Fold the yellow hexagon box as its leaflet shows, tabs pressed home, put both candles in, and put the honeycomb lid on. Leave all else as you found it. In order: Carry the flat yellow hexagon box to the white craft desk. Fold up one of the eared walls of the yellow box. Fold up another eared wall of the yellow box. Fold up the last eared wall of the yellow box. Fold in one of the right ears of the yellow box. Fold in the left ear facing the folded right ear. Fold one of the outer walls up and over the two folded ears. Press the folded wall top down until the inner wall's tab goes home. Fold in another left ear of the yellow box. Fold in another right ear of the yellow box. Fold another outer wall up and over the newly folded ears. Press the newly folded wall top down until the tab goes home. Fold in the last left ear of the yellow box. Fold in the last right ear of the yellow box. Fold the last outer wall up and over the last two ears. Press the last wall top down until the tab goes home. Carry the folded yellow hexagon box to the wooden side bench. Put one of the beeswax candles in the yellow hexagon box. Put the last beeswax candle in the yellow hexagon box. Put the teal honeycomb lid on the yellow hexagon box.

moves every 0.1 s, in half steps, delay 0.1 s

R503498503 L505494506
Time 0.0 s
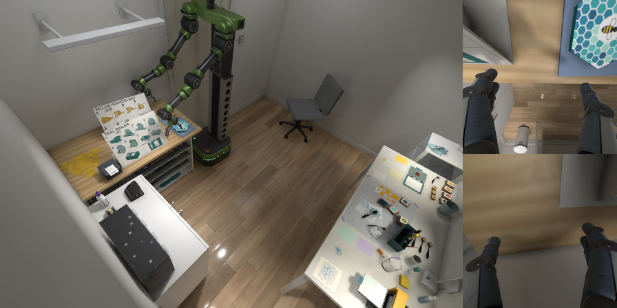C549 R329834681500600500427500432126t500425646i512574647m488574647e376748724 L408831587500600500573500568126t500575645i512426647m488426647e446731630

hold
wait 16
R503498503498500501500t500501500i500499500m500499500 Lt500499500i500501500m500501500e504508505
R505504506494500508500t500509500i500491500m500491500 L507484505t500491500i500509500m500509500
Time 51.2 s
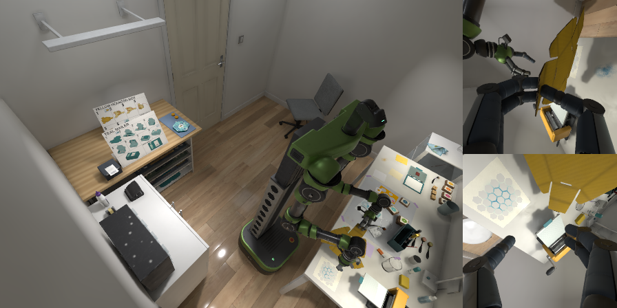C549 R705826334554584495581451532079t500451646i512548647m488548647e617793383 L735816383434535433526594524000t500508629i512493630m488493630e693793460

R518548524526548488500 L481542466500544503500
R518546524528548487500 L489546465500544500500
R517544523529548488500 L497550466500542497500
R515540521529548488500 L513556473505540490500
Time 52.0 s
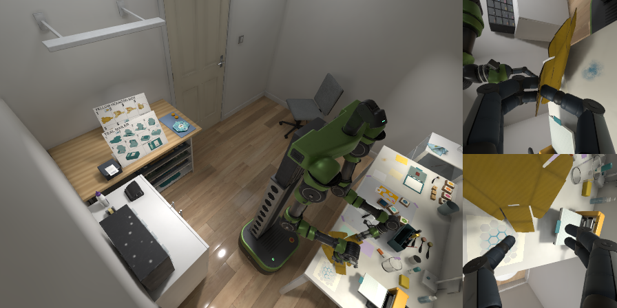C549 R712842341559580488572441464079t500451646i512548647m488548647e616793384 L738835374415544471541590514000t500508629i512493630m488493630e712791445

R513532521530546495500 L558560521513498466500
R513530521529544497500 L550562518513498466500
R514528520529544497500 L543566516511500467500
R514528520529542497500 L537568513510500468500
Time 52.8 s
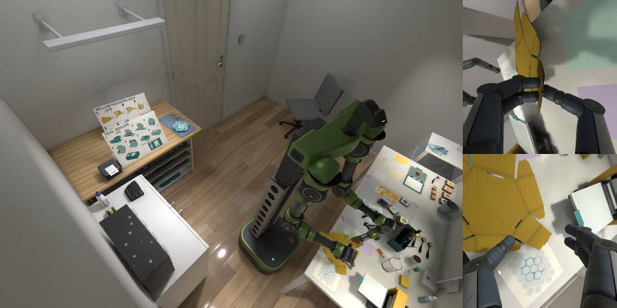C549 R717853348555582486537461416079t500451646i512548647m488548647e618793383 L754860380437575479571567524000t500508629i512493630m488493630e713791444

R514524520523534499500 L510558505507500478500
R513524518520532499500 L505554503506500479500
R511524516517532498500 L503550503506500482500
R511526516516530497500 L501544502504498486500
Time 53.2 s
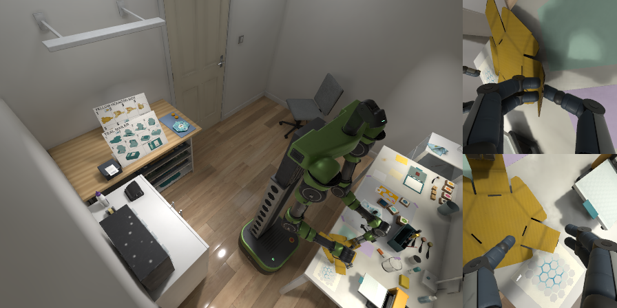C549 R720858351553584485517472405079t500451646i512548647m488548647e618793383 L757870381447583483579556526000t500508629i512493630m488493630e712791444

R510524515513526497500 L498536501504500489500
R506516510507518499500 L498524501502500493500
hold
hold
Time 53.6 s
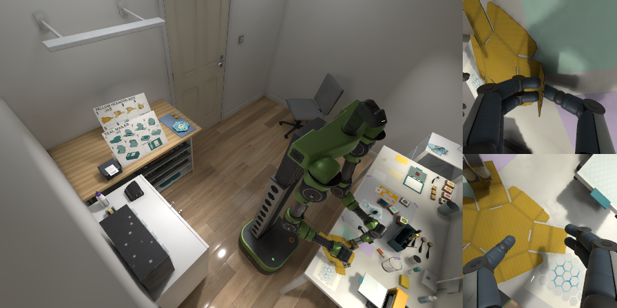C549 R722862353551584484503479402079t500451646i512548647m488548647e618793383 L757877381452586484582550527000t500509629i512493630m488493630e712791443

hold
hold
hold
R499498498
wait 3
R500514500500500497500 Lt500497499i500502498m500503498
R501530502 Lt500499500i500501500m500501500
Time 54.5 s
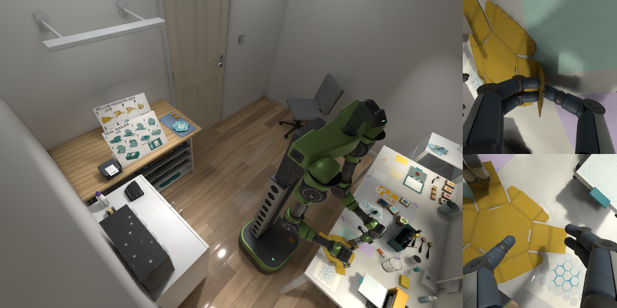C549 R722862353551584483503479402079t500451646i512548647m488548647e618793383 L757877381452586484582550527000t500509629i512493630m488493630e712791443

R498542501 Lt500501500i500499500m500499500
R498544501 Lt500502500i500498500m500498500
R498538501 Lt500503500i500497500m500497500
R498532501 Lt500504500i500496500m500496500
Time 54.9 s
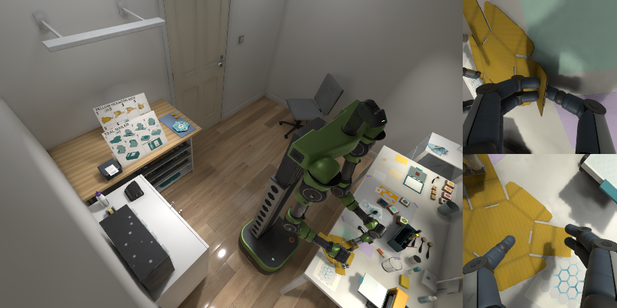C549 R722868353552584483502479402079t500451646i512548647m488548647e619793382 L757877381452586484582550527002t500510630i512492630m488492630e712791443

R498524501 Lt500509499i500491500m500491500
R498518501
R498510501 Lt500505499
Lt500501500
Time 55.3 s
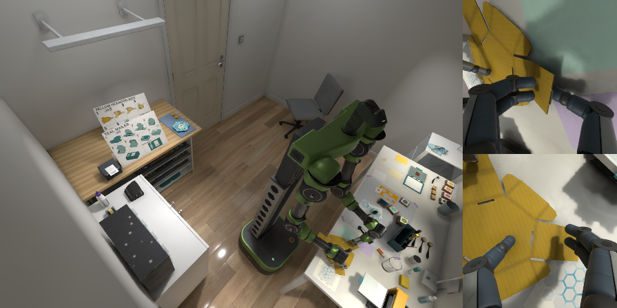C549 R722873353552584483502479402079t500451646i512548647m488548647e621793382 L757877381452586484582550527017t500518629i512485630m488485630e712791443

hold
Rt500499500
hold
hold
R498504501497500500500
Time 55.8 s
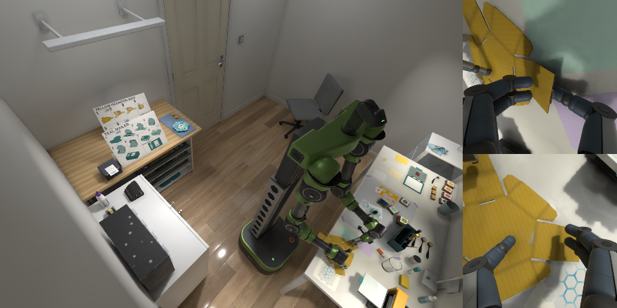C549 R722873353552584484502480402079t500451645i512548647m488548647e621793381 L757877381452586484582550527020t500520629i512482630m488482630e712791443

L499498498
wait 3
L507494502
Rt500499501 L515486505
L518474506
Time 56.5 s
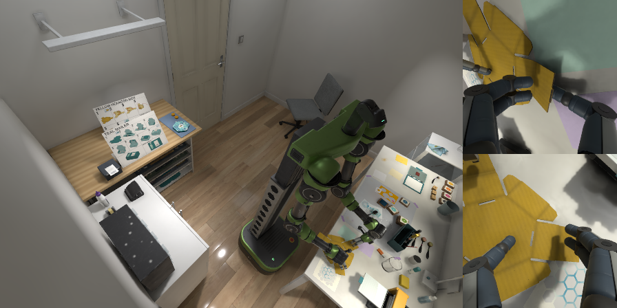C549 R722873353552584484503480402079t500451645i512548647m488548647e621793381 L757876381452586484582550527020t500520629i512482630m488482630e712791443

L514466504m500500501
Rt500498500 L504464499500506500500
L494466487500516500500
L481474466499538498500
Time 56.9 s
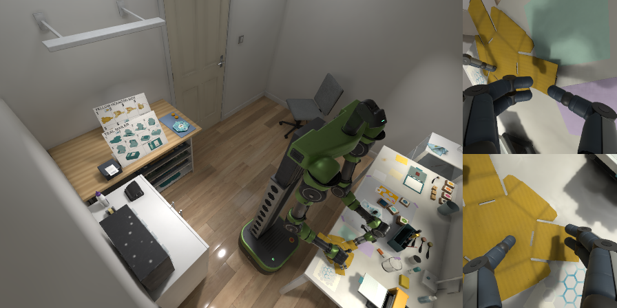C549 R722873353552584484503480402079t500451646i512548647m488548647e621793381 L760871381452587485583550526020t500519629i512482630m488482631e712791443

L470484444499558498500
L461496430499574498500
L458504423499582498500
L456510421499582496500
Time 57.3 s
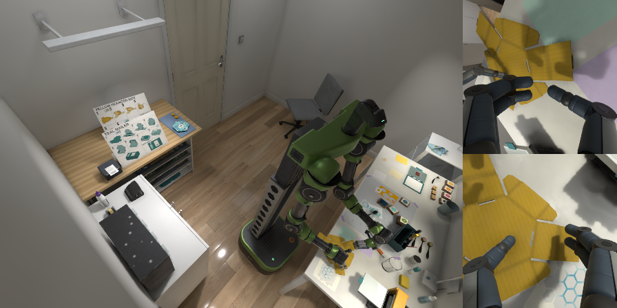C549 R722873353552584484503480402079t500451646i512548647m488548647e621793381 L754868372451587502587549495020t500519629i512482630m488482631e714789438

L457512426498578494500
L461514436498568494500
L466516445496558495500
L475518458497546497500
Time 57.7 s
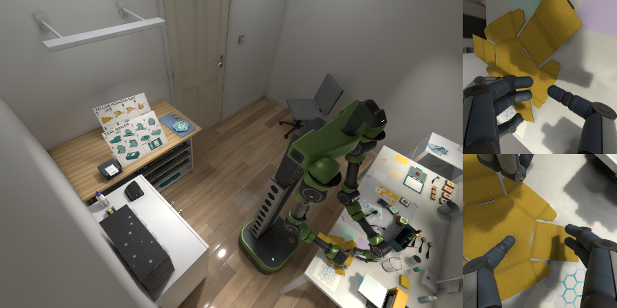C549 R722873353552584484503480402080t500451645i512548647m488548647e621793381 L748871359460588524576547456020t500519629i512482630m488482631e716786426

L481520469497534497500
L489522484
L493526495
L497524503500502500500
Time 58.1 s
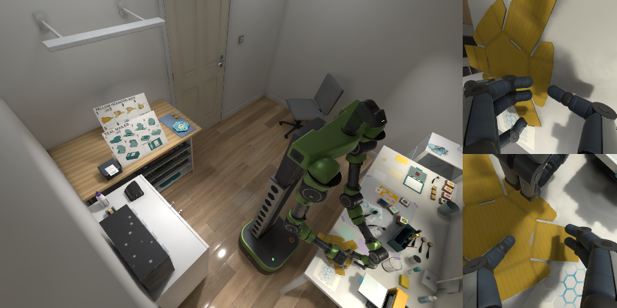C549 R722873353552584484503480402080t500451645i512548647m488548647e621793381 L745875354466589530567545442020t500519629i512482630m488482631e717783419

L497520505
L498512504
L497506503
hold
